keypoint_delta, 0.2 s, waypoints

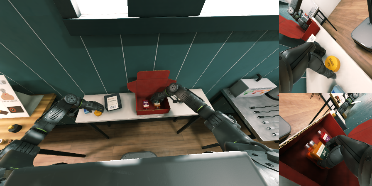R 140 649 390, -1 99 10, -100 0 -7, 44, tips 13 11 105, 18 68 105, 3 68 105, -10 68 102, -23 63 92. L -323 648 308, 0 99 10, -100 0 -7, 76, tips 13 5 105, 18 -83 105, 3 -84 106, -10 -84 102, -23 -83 88. Base. Head -4 53. Camera 1491, 0 80 60, 100 0 0

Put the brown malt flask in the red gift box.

R500501501505500500496500500t500499500i500501500m500501500r500501500l500501500 L500522500524500506476500502t500488500i500513500m500512500r500513500l500513504 B500500500 E500499
